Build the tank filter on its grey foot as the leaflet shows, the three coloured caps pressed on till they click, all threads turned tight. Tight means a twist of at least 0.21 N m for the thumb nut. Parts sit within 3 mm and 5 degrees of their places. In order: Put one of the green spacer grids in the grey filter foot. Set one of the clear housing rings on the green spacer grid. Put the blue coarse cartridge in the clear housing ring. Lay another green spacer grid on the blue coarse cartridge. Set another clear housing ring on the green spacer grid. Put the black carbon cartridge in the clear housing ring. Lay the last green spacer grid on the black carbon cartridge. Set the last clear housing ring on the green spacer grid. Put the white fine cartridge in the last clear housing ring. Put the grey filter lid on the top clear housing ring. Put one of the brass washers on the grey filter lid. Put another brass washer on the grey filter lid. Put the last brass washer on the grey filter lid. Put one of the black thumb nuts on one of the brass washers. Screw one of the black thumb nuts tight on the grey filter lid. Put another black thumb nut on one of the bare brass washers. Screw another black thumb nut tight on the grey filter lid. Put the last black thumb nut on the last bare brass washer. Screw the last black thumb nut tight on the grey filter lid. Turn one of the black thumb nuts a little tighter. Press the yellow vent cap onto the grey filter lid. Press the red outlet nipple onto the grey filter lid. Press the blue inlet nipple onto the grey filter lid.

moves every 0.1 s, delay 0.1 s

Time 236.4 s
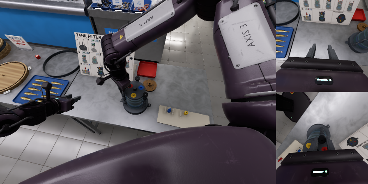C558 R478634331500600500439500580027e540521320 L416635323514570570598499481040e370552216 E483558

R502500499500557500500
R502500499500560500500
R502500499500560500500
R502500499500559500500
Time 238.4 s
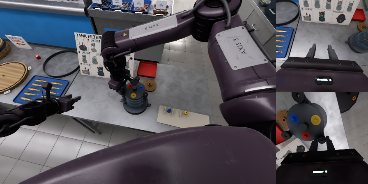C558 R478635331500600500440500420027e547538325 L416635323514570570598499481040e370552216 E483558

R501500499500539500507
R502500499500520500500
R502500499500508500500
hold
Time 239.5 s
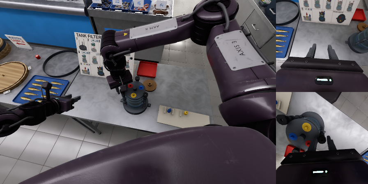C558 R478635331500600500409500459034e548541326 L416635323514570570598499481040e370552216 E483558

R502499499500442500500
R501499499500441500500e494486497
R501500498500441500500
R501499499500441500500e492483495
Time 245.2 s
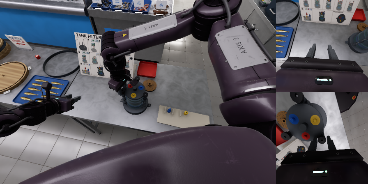C558 R478635331500600500456500410033e547537325 L416635323514570570598499481040e370552216 E483558

R502499499500441500500e493485496
R501499499500441500500
R501499499500441500500e490483494
R501500500500441501500
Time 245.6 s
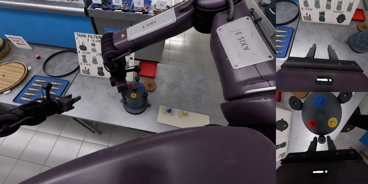C558 R478635331500600500543500410033e544530323 L416635323514570570598499481040e370552216 E483558

R501499499500441501500
R502499499500441500500e489485493
R502499499500441500500
R501499499500441500500e493492495
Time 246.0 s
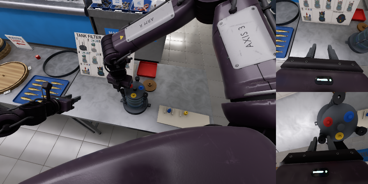C558 R479635331500600500598500478033e541523320 L416635323514570570598499481040e370552216 E483558

R501499499500442500500e497500499
R502500500500441501500e498501500
R502500500500441501500e499500500
R502499499500441500500e499502501
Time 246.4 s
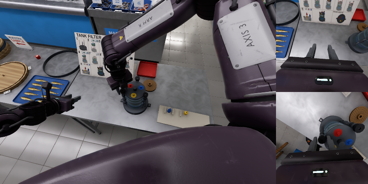C558 R479635331500600500578500563033e539521319 L416635323514570570598499481040e370552216 E483558

R501499499500441500500e498501500
R500499499500441500500e497500499
R501499499500442500500e499501500
R502499499500441500500e499502501
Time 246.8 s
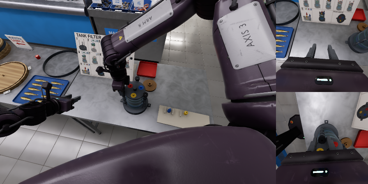C558 R478635331500600500499500600033e539520319 L416635323514570570598499481040e370552216 E483558

R502500499500445500485e499502501
R501500499500462501500e500505502
R501500499500484500500e502507503
R502499499500516500500
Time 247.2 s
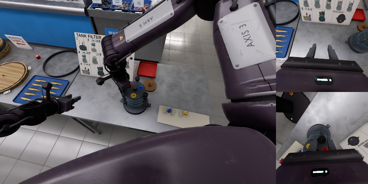C558 R478635331500600500437500578033e539521319 L416635323514570570598499481040e370552216 E483558

R502499499500545500500
R502499499500557500500
R502499499500559500500
R502499499500559500500
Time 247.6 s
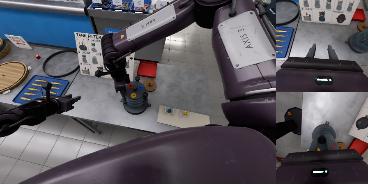C558 R479635331500600500498500600027e543526322 L417635323514570570598499481040e370552216 E483558

R502499499500559500500
R502499499500559500500e503514504
R502499499500559500500e501508502
R501499499500559500500
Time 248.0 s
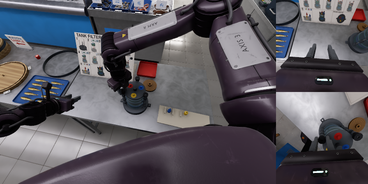C558 R479635331500600500577500564027e546534324 L416635323514570570598499481040e370552216 E483558

R501499499500558500500
R502499499500558500500e501511502
R502499499500559500500e498501500
R502499499500559500500e499500500
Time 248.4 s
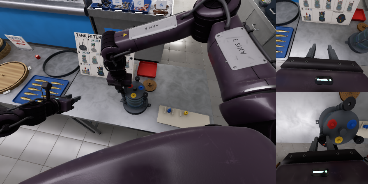C558 R479635331500600500598500480027e547538325 L416635323514570570598499481040e370552216 E483558

R501499499500559500500e498500500
R501499499500559500500e497501500
R501499499500558500500e496497499
R501499499500559500500
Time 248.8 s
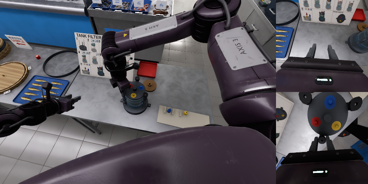C558 R478635331500600500545500411027e547538325 L416635323514570570598499481040e370552216 E483558

R501499499500559500500e498501500
R502499499500559500500e498499500
R502499499500559500500e495498499
R501499499500559500500
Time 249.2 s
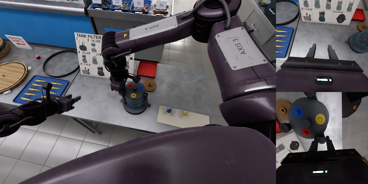C558 R478635331500600500459500409027e547538325 L416635323514570570598499481040e370552216 E483558

R501499499500556500510e499509501
R501499499500539500506
R502499499500520500500
R502499499500508499500
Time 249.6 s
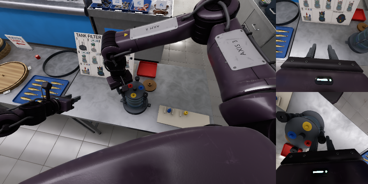C558 R478635331500600500410500456031e548540326 L416635323514570570598499481040e370552216 E483558

hold
R501500499500500500500
hold
hold
hold
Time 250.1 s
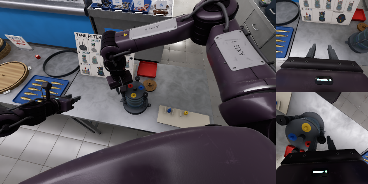C558 R478635331500600500408500460033e548541326 L416635323514570570598499481040e370552216 E483558

R502499499500476500500
R501499499500452500500
R501499499500444500500e493485497
R501499499500443500500
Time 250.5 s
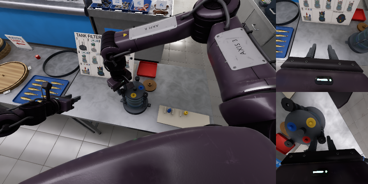C558 R478635331500600500436500423033e547539325 L416635323514570570598499481040e370552216 E483558

R501499499500443500500
R502500499500443500500e494488497
R502499500500443501500
R502499499500444500500e492484495
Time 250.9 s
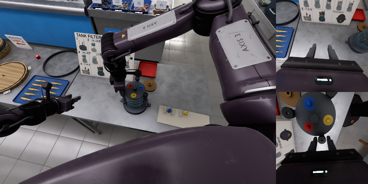C558 R479635331500600500518500402033e545533324 L416635323514570570598499481040e370552216 E483558

R502499499500444500500
R501499499500443500500e490484493
R501500499500443500500
R501499499500444500500
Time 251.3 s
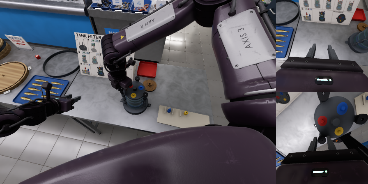C558 R479635331500600500586500450033e542525322 L416635323514570570598499481040e370552216 E483558

R501499500500444500500e495494497
R502499500500443501500e499500500
R502499499500443501500e500503501
R502499499500443500500e499502501
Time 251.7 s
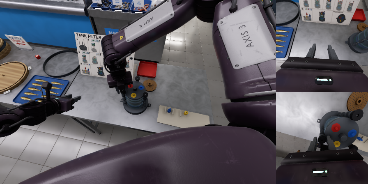C558 R479635331500600500594500533033e540522320 L416635323514570570598499481040e370552216 E483558

R501500499500444500500e498503501
R500499499500444500500e498501500
R501499499500443500500e497500499
R502499499500443500500e499501500
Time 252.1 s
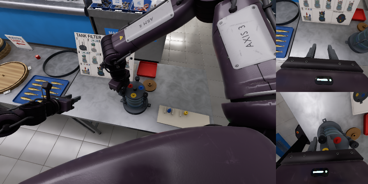C558 R478635331500600500536500593033e540522320 L416635323514570570598499481040e370552216 E483558

R502500499500443500500e499502501
R501500500500446501485e498501500
R501499500500462500500
R502499499500485500500
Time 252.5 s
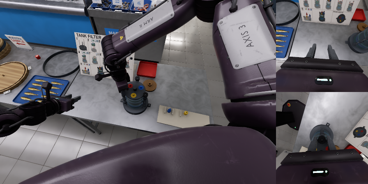C558 R478635331500600500457500591033e540522320 L416635323514571570598499481040e370552216 E483558

R502499499500516500500
R502500499500543500500
R501500499500555500500
R502500499500557500500
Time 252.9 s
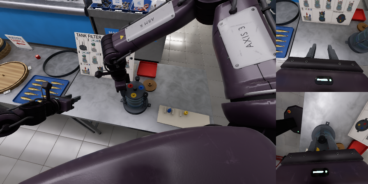C558 R479635331500600500491500600027e541524321 L416635323514570570598499481040e370552216 E483558

R502500499500556500500
R502500499500557500500
R502500499500557500500
R502500499500557500500e504515504
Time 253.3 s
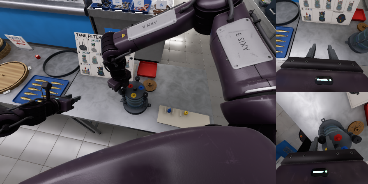C558 R479635331500600500570500571026e545532324 L416635323514570570598499481040e370552216 E483558

R502500499500557500500
R502500499500556500500
R502500499500556500500e500505501
R501500499500557500500e498500500
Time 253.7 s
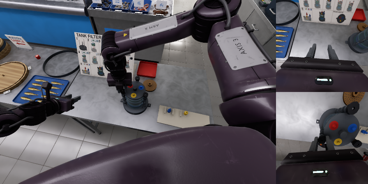C558 R479635331500600500600500493026e547538325 L416635323514570570598499481040e370552216 E483558

R501500499500557500500e498500500
R501500499500557500500e497502500
R501500499500557500500e498501500
R501500499500557500500e498502500
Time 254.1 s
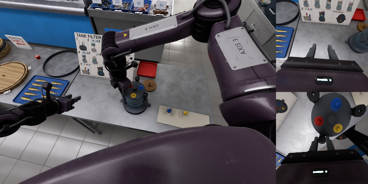C558 R478635331500600500559500419026e547538325 L416635323514570570598499481040e370552216 E483558

R501500499500556500500e498500500
R501500499500556500500e497501500
R501500499500557500500e498501500
R501500499500557500500e498502500
